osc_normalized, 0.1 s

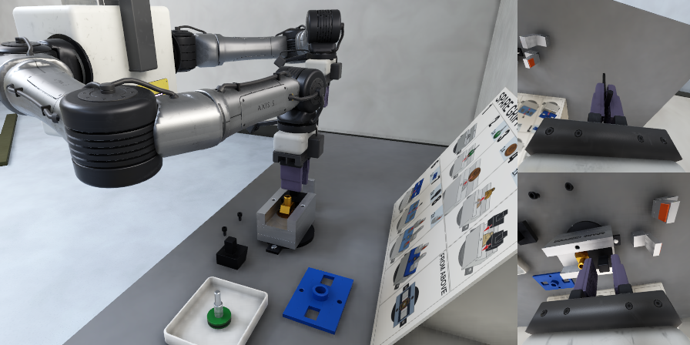R 504 -80 96, -1 -1 -100, 3 100 -1, 26. L 471 201 186, 0 0 -100, 0 100 0, 5. Base. Camera 701 -684 390, -38 83 -40, 91 41 -2

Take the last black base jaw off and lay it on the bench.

[-0.002, 0.002, -0.018, 0.000, 0.000, 0.000, 0.46, 0.000, 0.000, 0.000, 0.000, 0.000, 0.000, 1.00, 0.000, 0.000, 0.000]
